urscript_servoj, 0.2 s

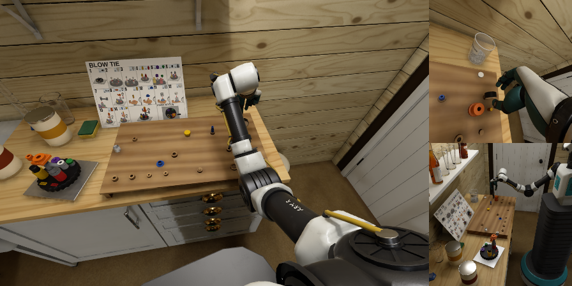R joints 40 7 84 -17 -94 34, 585 -351 1074, 0 0 -100, 74 -68 0, 31, tips 15 24 125, 24 70 126, 6 70 125, -10 41 65, -22 39 60. Torso joints 447. Base. Head -21 48. Camera 66 -32 1548, 62 -24 -75, -36 -93 0
servoj([0.6925, 0.1297, 1.4670, -0.2961, -1.6402, 0.5866])
rq_move(172)
set_thumb([0.015, 0.024, 0.125])
set_index([0.024, 0.070, 0.126])
set_middle([0.006, 0.070, 0.125])
set_ring([-0.010, 0.041, 0.065])
set_little([-0.022, 0.039, 0.060])
set_torso([0.447])
set_base([0.000, 0.000, 0.0000])
set_head([-0.3674, 0.8392])

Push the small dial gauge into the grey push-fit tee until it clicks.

servoj([0.6546, 0.1825, 1.5031, -0.1560, -1.5903, 0.4596])
set_ring([-0.010, 0.040, 0.065])
set_little([-0.021, 0.039, 0.059])
set_base([0.000, 0.000, -0.0006])
